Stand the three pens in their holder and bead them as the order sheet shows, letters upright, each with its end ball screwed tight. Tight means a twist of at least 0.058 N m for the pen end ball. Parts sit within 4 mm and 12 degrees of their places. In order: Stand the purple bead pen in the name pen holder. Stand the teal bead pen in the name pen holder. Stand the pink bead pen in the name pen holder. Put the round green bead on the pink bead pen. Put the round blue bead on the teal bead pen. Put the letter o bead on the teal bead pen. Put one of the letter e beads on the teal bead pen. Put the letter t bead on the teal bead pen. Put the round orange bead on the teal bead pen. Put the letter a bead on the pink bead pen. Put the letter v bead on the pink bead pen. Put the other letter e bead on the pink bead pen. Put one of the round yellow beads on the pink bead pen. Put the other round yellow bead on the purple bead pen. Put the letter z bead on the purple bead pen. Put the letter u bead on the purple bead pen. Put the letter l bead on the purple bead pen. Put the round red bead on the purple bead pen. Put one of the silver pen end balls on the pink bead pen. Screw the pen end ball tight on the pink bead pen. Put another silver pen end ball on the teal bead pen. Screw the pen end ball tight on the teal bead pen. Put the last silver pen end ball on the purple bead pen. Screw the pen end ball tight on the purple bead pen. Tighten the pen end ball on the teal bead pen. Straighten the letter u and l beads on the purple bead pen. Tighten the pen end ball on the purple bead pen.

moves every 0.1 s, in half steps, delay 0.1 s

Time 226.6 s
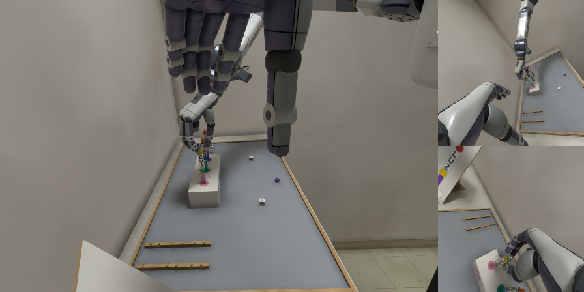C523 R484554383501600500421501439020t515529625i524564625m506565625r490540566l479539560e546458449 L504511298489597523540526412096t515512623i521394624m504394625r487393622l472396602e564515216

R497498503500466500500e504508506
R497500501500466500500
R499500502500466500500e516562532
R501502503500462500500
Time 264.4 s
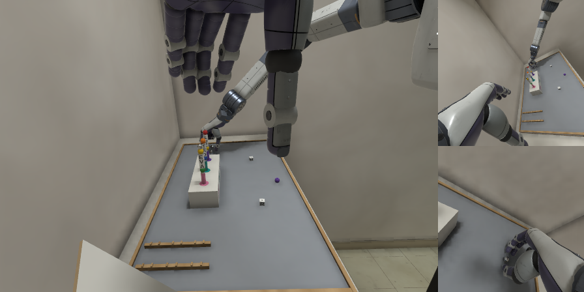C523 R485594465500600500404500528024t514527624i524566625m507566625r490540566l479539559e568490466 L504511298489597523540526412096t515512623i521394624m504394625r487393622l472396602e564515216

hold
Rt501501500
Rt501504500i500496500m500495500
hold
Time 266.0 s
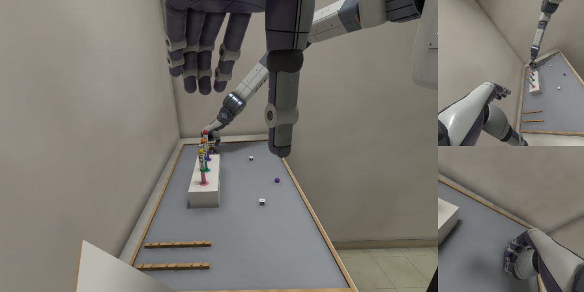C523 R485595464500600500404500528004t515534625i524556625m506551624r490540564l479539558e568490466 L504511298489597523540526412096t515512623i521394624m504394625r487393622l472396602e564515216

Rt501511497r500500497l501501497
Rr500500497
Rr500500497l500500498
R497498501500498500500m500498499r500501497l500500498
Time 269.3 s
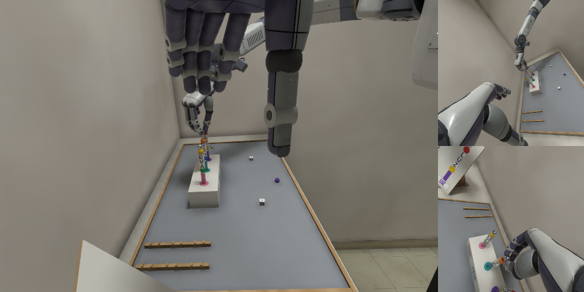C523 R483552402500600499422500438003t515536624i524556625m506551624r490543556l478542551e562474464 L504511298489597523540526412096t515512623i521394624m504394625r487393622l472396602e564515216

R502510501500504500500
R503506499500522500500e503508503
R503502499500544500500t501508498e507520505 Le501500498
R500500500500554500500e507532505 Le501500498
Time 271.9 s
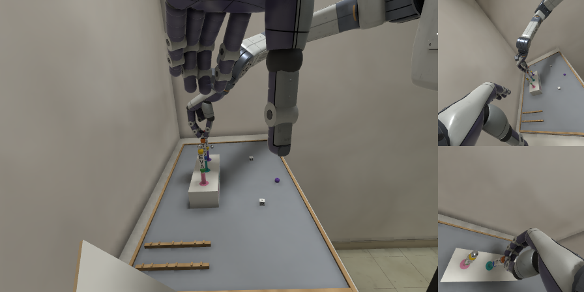C523 R484553402500600499416500555003t514536624i524556625m506551624r490543556l478542551e553491456 L504511298489597523540526412096t515512623i521394624m504394625r487393622l472396602e564515216

R499500497501590498500
R500500500503590499500e446520438
R500502500503590499500e449512436
R499500497501592498500e450490439
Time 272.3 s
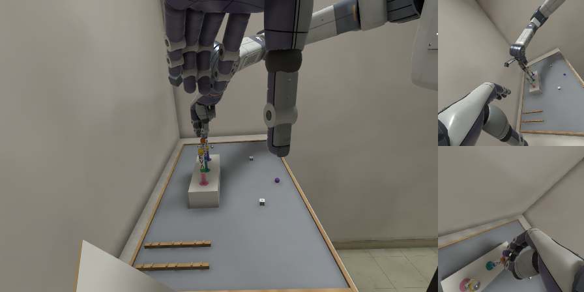C523 R484553402500600499468501595003t514536624i524556625m506551624r490543556l478542551e542495444 L504511298489597523540526412096t515512623i521394624m504394625r487393622l472396602e564515216

R499500497501592498500e452468444
R498500499503586499500e460462451
R500498500502552501500
R500498500500520500500
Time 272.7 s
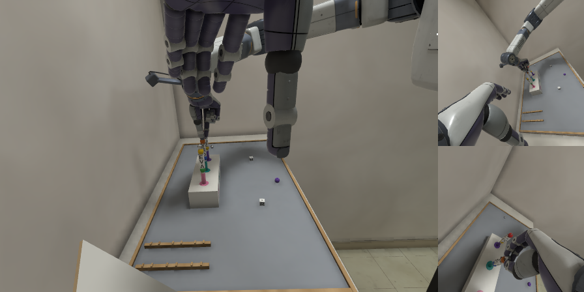C523 R484553401499600500523500597003t514536624i524556625m506551624r490543556l478542551e534490434 L504511298489597523540526412096t515512623i521394624m504394625r487393622l472396602e564515216

hold
hold
hold
hold
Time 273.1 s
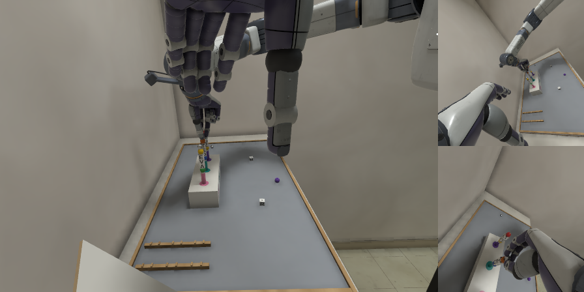C523 R484553401500600499525501597003t514536624i524556625m506551624r490543556l478542551e534490434 L504511298489597523540526412096t515512623i521394624m504394625r487393622l472396602e564515216

R497502501500496500500t502506498i499494498m500498499e496486499
R496502500500486500500t501502500i499498500m500499500e499476504
R497502501500450500500t500499500i500501500m500501500e509466522
R499502502500414500500t500497500i500503500m500503500
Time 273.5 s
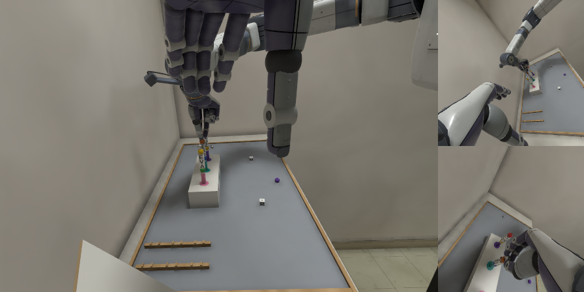C523 R483554401500600499508501600004t514535625i524557625m506552625r490543556l478542551e534486436 L504511298489597523540526412096t515512623i521394624m504394625r487393622l472396602e564515216

R502502501500398500500t500495500i500505500m500506500e536470558
R502500501500392500500t500493500i500508500m500513501r500498504l501498503
R502500501499392502500t500496500i500505500m500513501r500499504l500499503
R502500501499394502500t501499500m500507501r500498507l501498506
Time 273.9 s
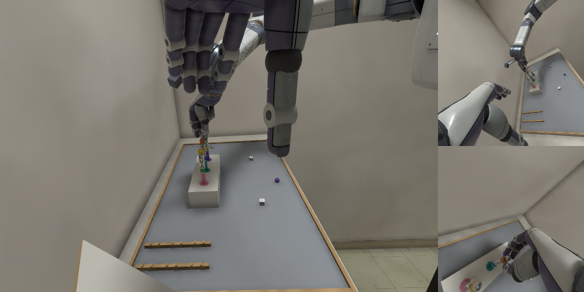C523 R483554402500600500435501576020t514529624i524564625m506563625r490542559l478541553e544481449 L504511298489597523540526412096t515512623i521394624m504394625r487393622l472396602e564515216

R502498501499394502500m500501500r500500504l500499503
R502498501499394502500r500500503l501498503
R501500503499402502500r500500502l501499503e561484548
R499500502498408499500r500500502
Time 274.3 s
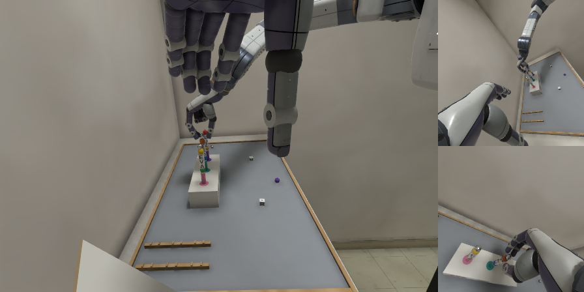C523 R484554402500600500400500509020t515529624i524564625m506565625r490541563l479539557e557478461 L504511298489597523540526412096t515512623i521394624m504394625r487393622l472396602e564515216

R499500502498418499500r500500502
R497500503497434501500l500500501
R497500503497442501500r500499501
R497498501500444500500
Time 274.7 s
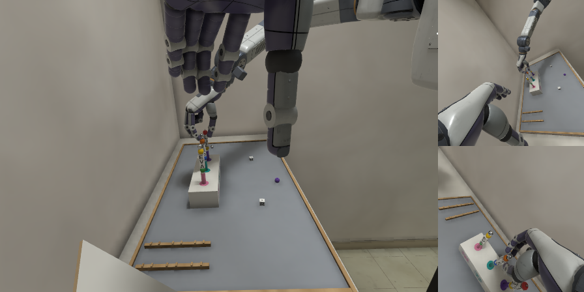C523 R484554402500600500410500456020t515529624i524564625m506564625r490541565l479539559e562475464 L504511298489597523540526412096t515512623i521394624m504394625r487393622l472396602e564515216

R499498502500446500500
R497500501500446500500
R497500501499446502500e496530499 Le501500498
R498500499499444502500e497546497
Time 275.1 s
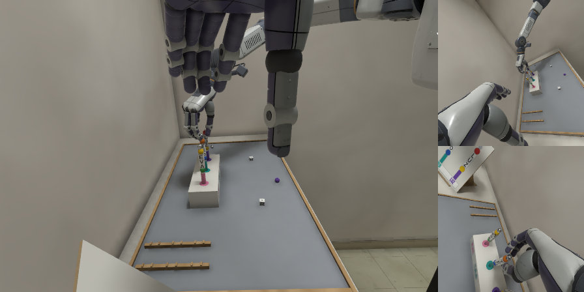C523 R483554402500600500435500424020t515529624i524564625m506564625r490540566l479539559e561477464 L504511298489597523540526412096t515512623i521394624m504394625r487393622l472396602e564515216

R499502502500432500500e489558490
R499500502500416500500
R500500500500406500500
R498500499500398500500
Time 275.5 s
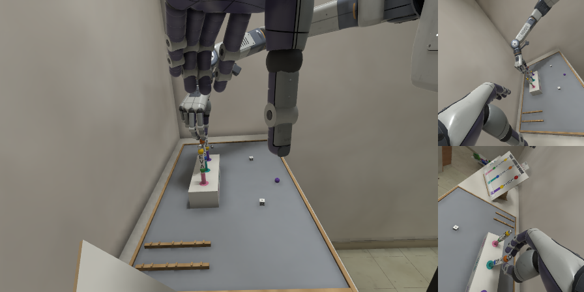C523 R484554402499600500488500401020t515529624i524564625m506564625r490540566l479539559e555487459 L504511298489597523540526412096t515512623i521394624m504394625r487393622l472396602e564515216

R498502499500394500500
R498500499500390500500
R498500499503392499500e425492413
R498500499504392500500
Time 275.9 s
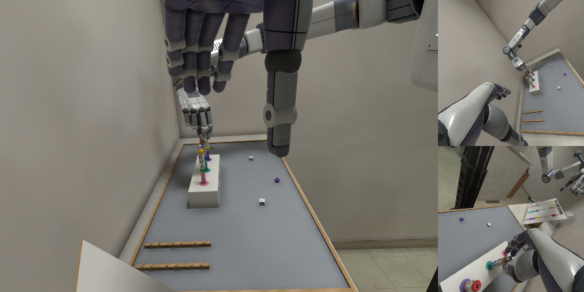C523 R483554402500600498562499422020t515529624i524564625m506564625r490540566l479539559e540489443 L504511298489597523540526412096t515512623i521394624m504394625r487393622l472396602e564515216

R496498499504390501500t500505500i500495500m500495500e444486415
R498500499504390501500
R497498501504418501500t500505500i500495500m500495500
R499498502504458500500t500505500i500495500m500495500
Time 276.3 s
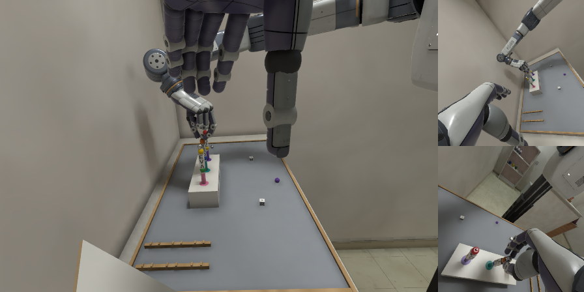C523 R483554401500600498599500484011t515534625i524559625m506560625r490540566l479539559e531488429 L504511298489597523540526412096t515512623i521394624m504394625r487393622l472396602e564515216

Rt500505500i500495500m500495500
R499500504t500505500i499495500m500495500
R499500504502524501500t500500499i499496500m501500500e507496511
R499502502500568500500t500507498i499498499m500498499
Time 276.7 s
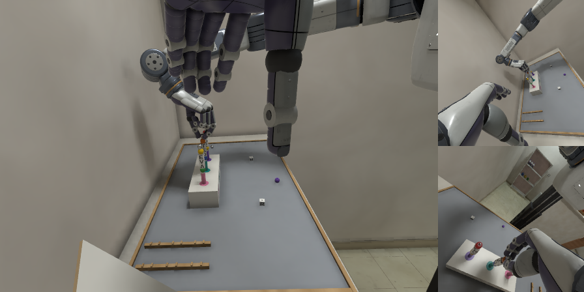C523 R483554402500600500598500482005t515536625i524555626m506556626r490540566l479539559e530487429 L504511298489597523540526412096t515512623i521394624m504394625r487393622l472396602e564515216

R499502502500598500500t501513496i499496498m500495497r500500497l500501498
R501502503500608500500t502517494i499495497m499492496l501500497e545506574
R501502503500610500500i498494497r500500497l501501497
R503500503499610502500t502514495r500500497l501501497e567498589
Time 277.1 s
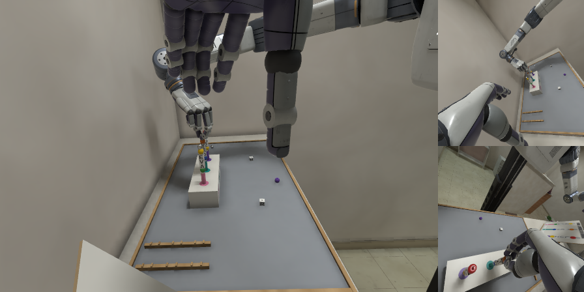C523 R483554402500600500560500420003t515538624i524556625m506556625r490540563l479539557e539489443 L504511298489597523540526412096t515512623i521394624m504394625r487393622l472396602e564515216

R502500501499610502500i498493497
R503500499497608501500t502513496r500500497l500500498e578486578
R503500499497604501500r500501497l500500498
R502498501497594501500
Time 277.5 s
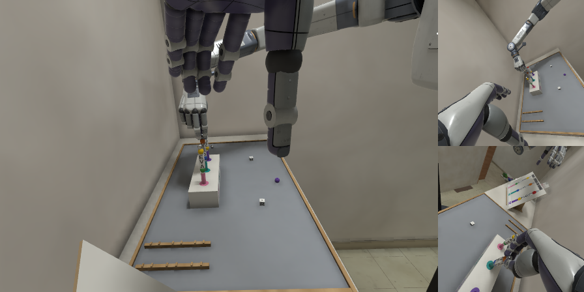C523 R483554402500600500484501401003t515538624i523556625m506556625r490540559l479540554e555486459 L504511298489597523540526412096t515512623i521394624m504394625r487393622l472396602e564515216

R500500500499584502500t502513495i499493498r500501497l500501498e546466536
R501500498499574502500
R501500498500564500500
R501500498500558500500r500501499l500501499
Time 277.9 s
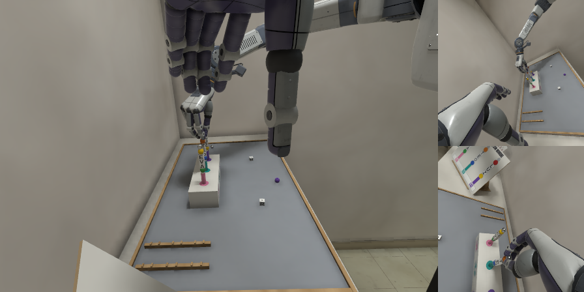C523 R484554402500600500434500425003t515538624i524555625m506556625r490541557l478541552e562480464 L504511298489597523540526412096t515512623i521394624m504394625r487393622l472396602e564515216

R501500498500558500500e505476504
R501500498498558499500
R501500498498560499500
R500500500500560500500
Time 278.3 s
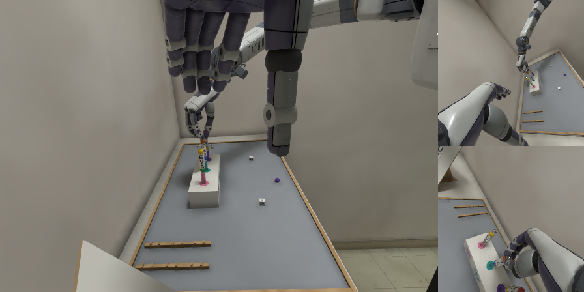C523 R484554402501600499409500459003t515538624i524555625m506556625r490542556l478542551e563478465 L504511298489597523540526412096t515512623i521394624m504394625r487393622l472396602e564515216

R498500499502568501500
R496500499500582500500e469510480
R496500499500594500500
R498500499502602501500
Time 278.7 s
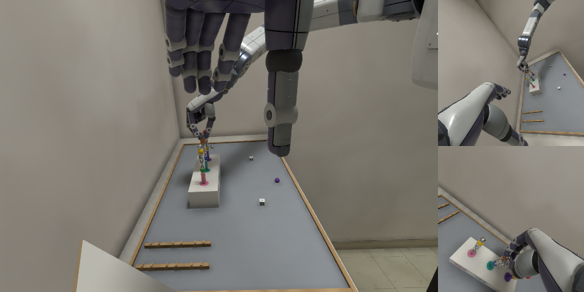C523 R484554402500600499401500517003t515538624i524555625m506556625r490542556l478542551e557480461 L504511298489597523540526412096t515512623i521394624m504394625r487393622l472396602e564515216

R499500497502608501500e428518440
R496500499501610498500
R496500499501608498500
R498500499501608498500e440522427
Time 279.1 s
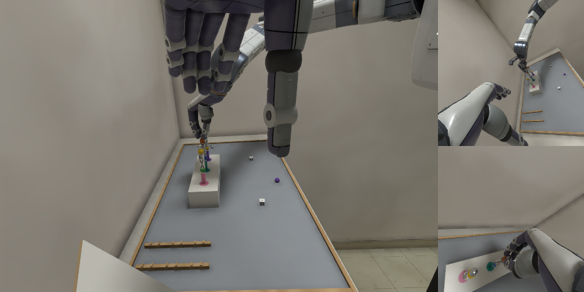C523 R483554402499600499444500583003t515538624i524555625m506556625r490542556l478542551e543485448 L504511298489597523540526412096t515512623i521394624m504394625r487393622l472396602e564515216

R500500500501608498500
R501500498501610496500e452506429
R501502498500594496500e461482443
R501498498501556498500
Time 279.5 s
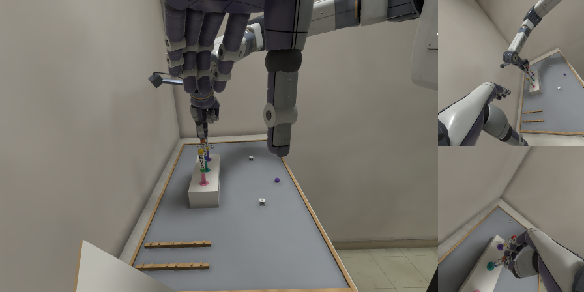C523 R483554401499600499517501599003t515538624i524555625m506556625r490542556l478542551e533486434 L504511298489597523540526412096t515512623i521394624m504394625r487393622l472396602e564515216

R500498500
hold
hold
hold
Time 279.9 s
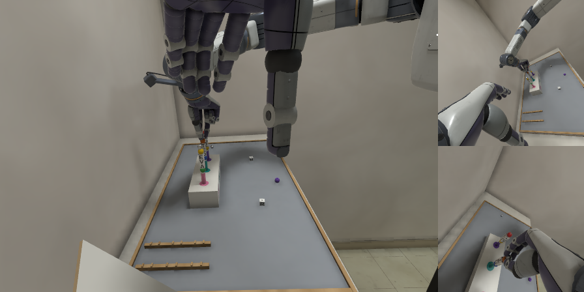C523 R483554402500600500525500597003t515538624i524555625m506556625r490542556l478542551e533486433 L504511298489597523540526412096t515512623i521394624m504394625r487393622l472396602e564515216

hold
R501500498500496500500t501509497i499496498m500496498
R500500500500486500500t500502500i500499500m500499500
R499500502500452500500t500498500i500502500m500502500e513482524
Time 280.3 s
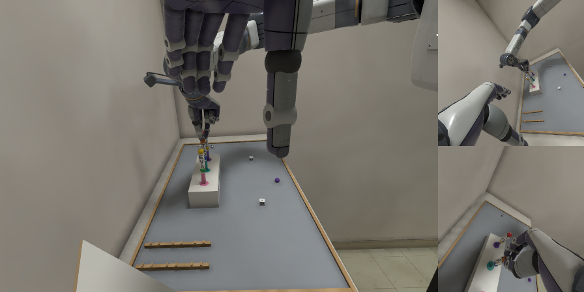C523 R483554401500600500520500598004t515537624i524556625m506556625r490542556l478542551e533486433 L504511298489597523540526412096t515512623i521394624m504394625r487393622l472396602e564515216

R502500501500414500500t500497500i500503500m500504500
R504500501500396500500t500494500i500507500m500507500r500500501l500500501e536472558
R504500501500394500500t500492500i500508500m500508500r500500503l501498503
R502500501500394500500t500495500i499505500m500505500r500499503l501497504e552476566
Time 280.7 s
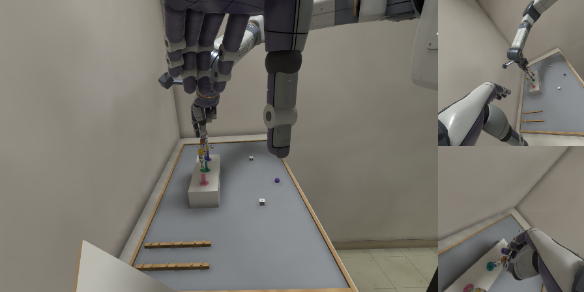C523 R483554402500600500451500587016t515531625i524562625m506563625r490542558l478541552e540480445 L504511298489597523540526412096t515512623i521394624m504394625r487393622l472396602e564515216

R500500500498394499500m501502500r500498507l500499502
R502500501498392499500m501500500r500499505l501498503e570482570
R502500501497394501500r500499504l500500504
R502498501497396501500r500500502e564484551 Le500500500
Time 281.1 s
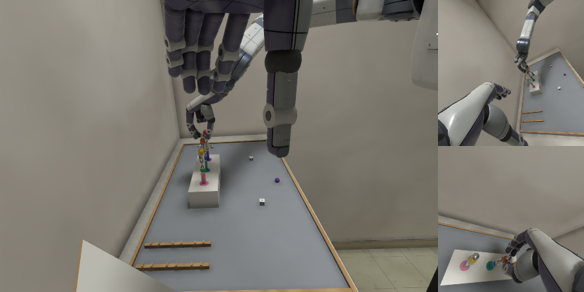C523 R484554401501600500403501526021t515529624i523564625m507565625r490540564l479538557e553476458 L504511298489597523540526412096t515512623i521394624m504394625r487393622l472396602e564515216

R501500503497398501500r500500502l500501503e548474532
R499498504497418501500
R497498503497438501500
R497500501499448502500e501476498
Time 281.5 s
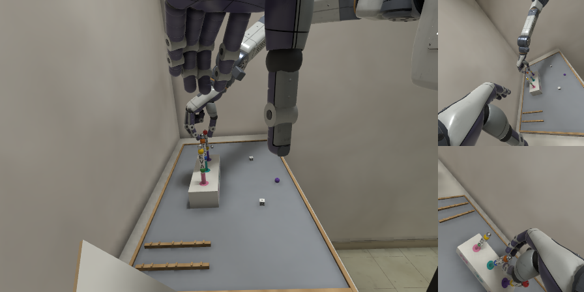C523 R484554402501600500407501464021t515529624i523564625m507565625r490540566l479539560e561472463 L504511298489597523540526412096t515512623i521394624m504394625r487393622l472396602e564515216

R497500503499450502500
R497500503500452500500e498504499
R497500501500452500500e504534506
R501502503500452500500
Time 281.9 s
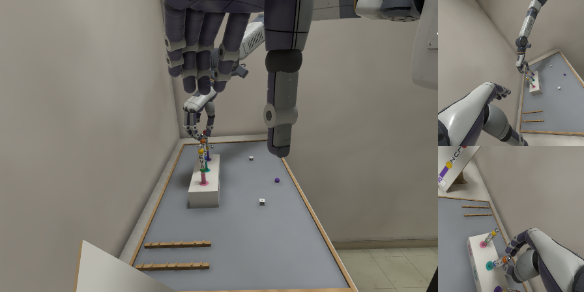C523 R484554402500600500426500433021t515529624i523564625m507565625r490540566l479539560e560472463 L504511298489597523540526412096t515512623i521394624m504394625r487393622l472396602e564515216

R499500502500450500500e501546503 Le501500498
R498500499500442500500e497556497
R500500500500426500500e484560486
R500500500500412500500
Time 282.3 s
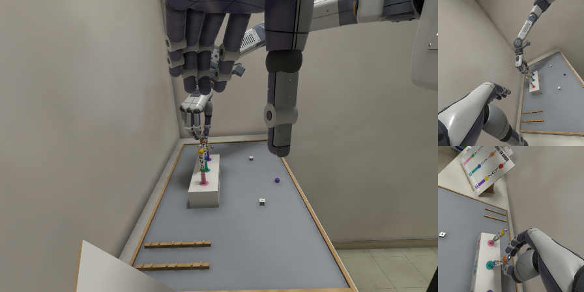C523 R484554402500600500462500408021t515529624i523564625m507565625r490540566l479539560e559483462 L504511298489597523540526412096t515512623i521394624m504394625r487393622l472396602e564515216

R498502499500400500500
R496502499500394500500
R496500499500392500500e422510422
R498500499500392500500 Le498506506
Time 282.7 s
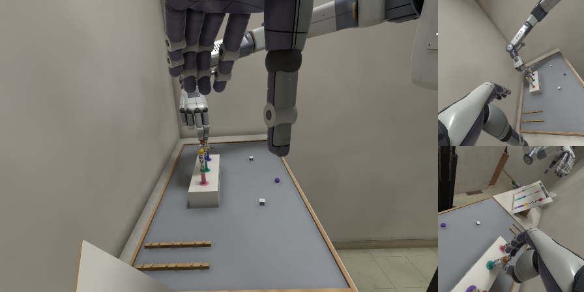C523 R483554402500600499537499407021t515529624i523564625m507565625r490540566l479539560e545489449 L504511298489597523540526412096t515512623i521394624m504394625r487393622l472396602e564515216

R498500499502394501500e431494415
R500500500504392501500t500505500i500495500m500495500
R497498501504392501500e447484419
R498500499504398500500t500505500i500495500m500495500
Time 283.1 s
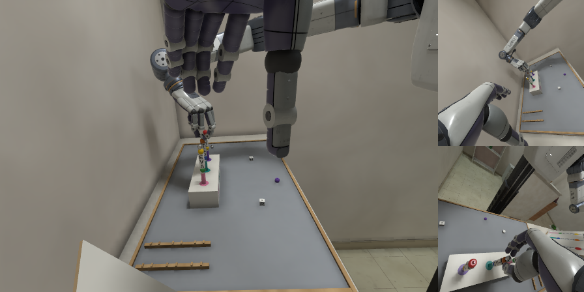C523 R483554402500600498592499461014t515532624i523561626m507561625r490540566l479539560e533487433 L504511298489597523540526412096t515512623i521394624m504394625r487393622l472396602e564516216

R497498501504436500500t500505500i500495500m500495500
R499500504504476501500i500495500m500495500
R499500504t500505500i500494500m500495500
R499500504502508501500t500500499i500499500m500495500
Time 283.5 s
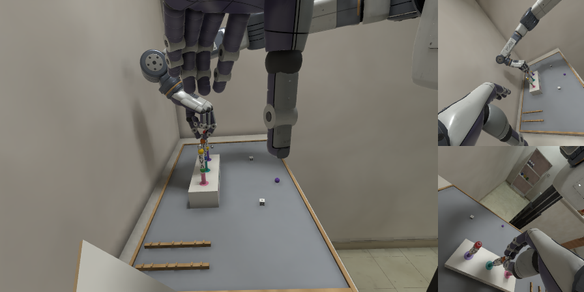C523 R483554402500600499599500489006t515535625i524556626m507556626r490540566l479539560e530486428 L504511298489597523540526412096t515512623i521394624m504394625r487393622l472396602e564515216

R499500502502546501500t500504499i500497499m500499499
R499502502502586501500t501510497i499495498m499497498r500500498l500500498e523506547
R501502503500604500500t501516495i499493497m499495497r500500497
R501500503500608500500t502516494i498493497l501500497
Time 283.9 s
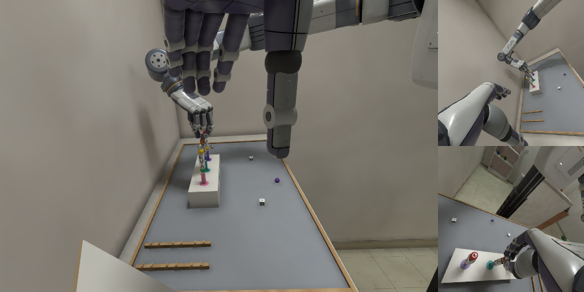C523 R483554402500600500580500441004t515537624i524555626m506556625r490540564l479539558e535487436 L504511298489597523540526412096t515512623i521394624m504394625r487393622l472396602e564515216

R501500503500608500500t502515495m500493497r500500497e563498585
R502498501498610499500t503513495r500500497l501501498
R502498501497610501500i498492497l500500498e578488584
R502500501499608502500m499493496r500500497l500500498
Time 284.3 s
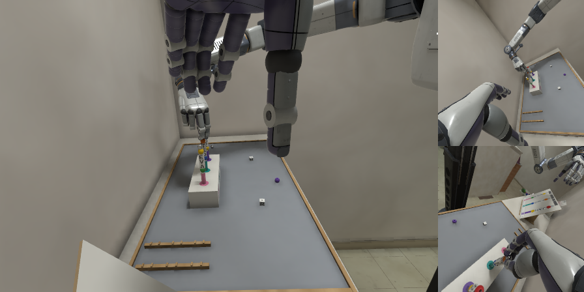C523 R483554402500600500513500401003t515537624i524556625m507555625r491540561l479540555e549487454 L504511298489597523540526412096t515512623i521394624m504394625r487393622l472396602e564516216

R502498501499598502500
R503498499497588501500r500501497l500501498e549470539
R501498498499580502500
R501498498499570502500
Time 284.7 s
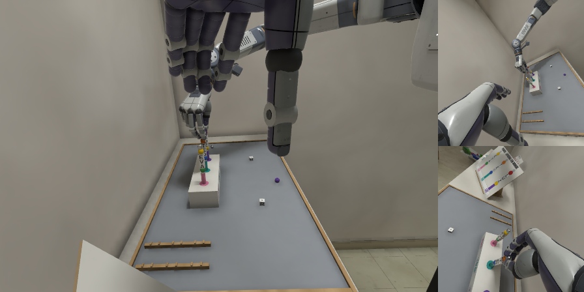C523 R484554402501600501448501415003t515537624i524555625m506555625r491541558l479541553e560481463 L504511298489597523540526412096t515512623i521394624m504394625r487393622l472396602e564516216

R501498498499560502500m500494498r499501498l500501498e513468511
R501500498500556500500
R501500498498558499500e509498505 Le500500500
R501500498498560499500m500494497r500502499
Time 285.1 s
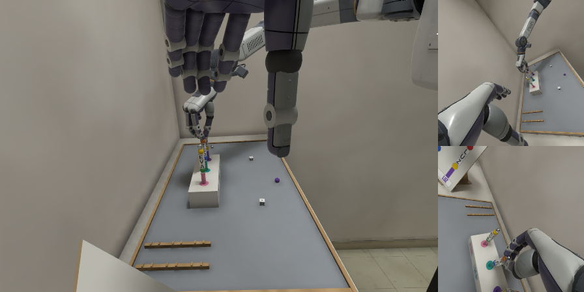C523 R484554402500600500417500445003t515537624i524555625m506555625r490542556l478542551e563477465 L504511298489597523540526412096t515512623i521394624m504394625r487393622l472396602e564516216

R500500500500562500500
R501500498502566501500
R499500497500580500500
R499500497500594500500
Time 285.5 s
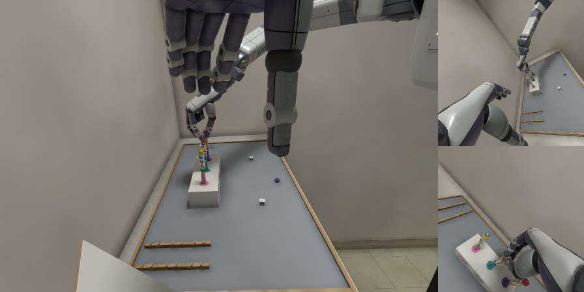C523 R484554402500600499400500494003t515537624i524555625m507555625r490543556l478542551e561481463 L504511298489597523540526412096t515512623i521394624m504394625r487393622l472396602e564516216

R498500499500600500500e443516458
R496500499500606500500
R496500499503610499500
R499500497503610497500e430520430
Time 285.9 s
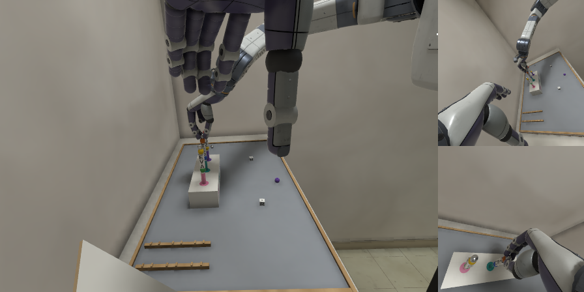C523 R483554402499600499424500565003t515537624i524555625m507555625r490543556l478542551e548485453 L504511298489597523540526412096t515512623i521394624m504394625r487393622l472396602e564516216

R499500497501608496500
R499500497501608498500e444522426
R501502498501610498500e448504428
R500500500501606496500e454478434
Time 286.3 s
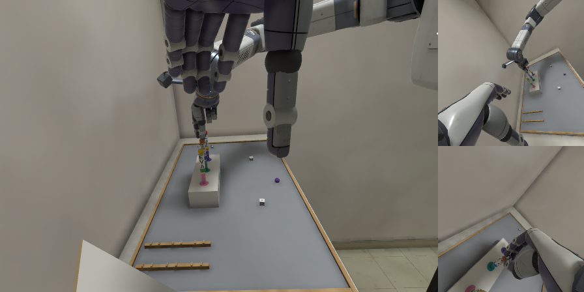C523 R483554401499600499495501600003t515537624i524555625m507555625r490543556l478542551e536488438 L504511298489597523540526412096t515512623i521394624m504394625r487393622l472396602e564516216

R500498500501568496500e471476457
R501498498501526498500
Rt502511496i498493497m499495497
Rt502509498i498494498m499496498
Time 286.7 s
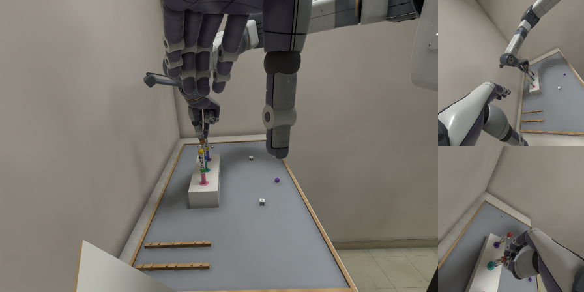C523 R483554401499600500525500597003t515537624i524555625m506555625r490543556l478542551e532485433 L504511298489597523540526412096t515512623i521394624m504394625r487393622l472396602e564516216

hold
Rt502510497
R498500499
R498500499
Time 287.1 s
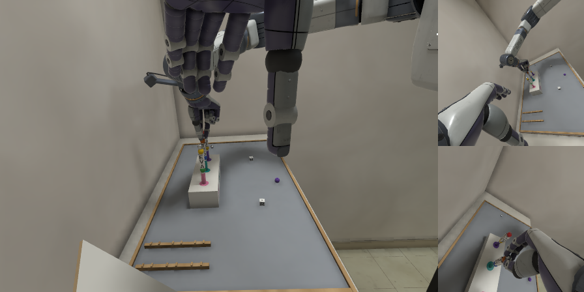C523 R483554401500600500525500597003t516537624i523556626m506555625r490543556l478542551e532485433 L504511298489597523540526412096t515512623i521394624m504394625r487393622l472396602e564516216

hold
Rt501511496i499493497
hold
hold
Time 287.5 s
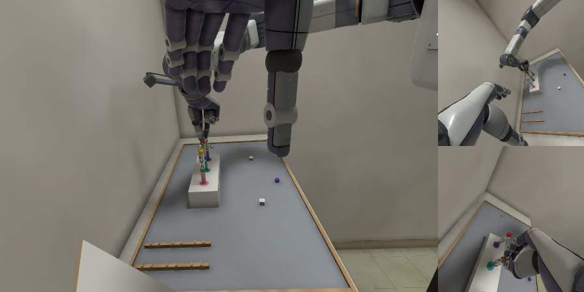C523 R483554401500600500525500597003t515537624i524555625m506555625r490543556l478542551e532485433 L504511298489597523540526412096t515512623i521394624m504394625r487393622l472396602e564516216

Rm500495498
Rt502512497
R500498500500498500500t501507498i499496499m500497499
R500500500500496500500t500501500i500499500m500499500
R500500500500474500500t500498500i500502500m500502500
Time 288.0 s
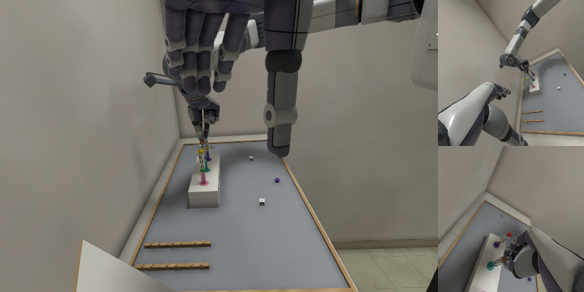C523 R483554401500600500524500597004t515537624i524556626m506555625r490543556l478542551e532485433 L504511298489597523540526412096t515512623i521394624m504394625r487393622l472396602e564516216

R500500500500434500500t500496500i500504500m500504500
R502500501498406499500t500493499i500508499m500509499r500499502l500499501e530472552
R504500501500396500500m500509500r500498504l500499503
R504498501499392502500t500497500i500505500m500505500r500497505l500499503e550474567
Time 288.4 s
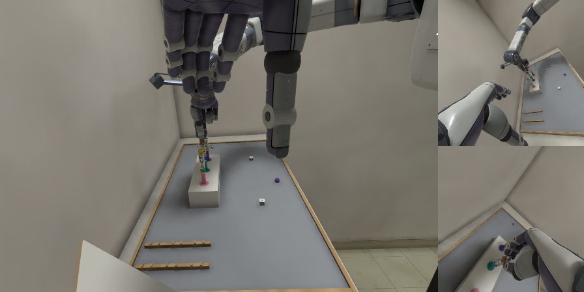C523 R483554401500600500472500596015t515531624i524561625m506561625r490543557l478541552e538481442 L504511298489597523540526412096t515512623i521394624m504394625r487393622l472396602e564516216

R503500499499392502500r500499506l501499505
R500500500500392500500l500499503e564478570
R502500501498394499500r500500504l500500503
R502500501497394501500i499499500l500500502
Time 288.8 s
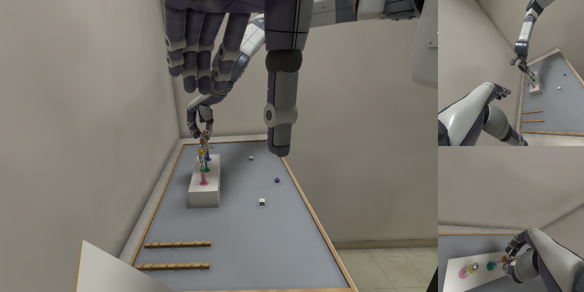C523 R483554401501600500411500546020t515529624i524565625m506565625r490541563l478540557e551476456 L504511298489597523540526412096t515512623i521394624m504394625r487393622l472396602e564516216

R501500503497396501500r500500502e560484546 Le500500500
R501500503497406501500l501500501e538470525
R497498503497426501500r500500501l501500501
R497498503497444501500
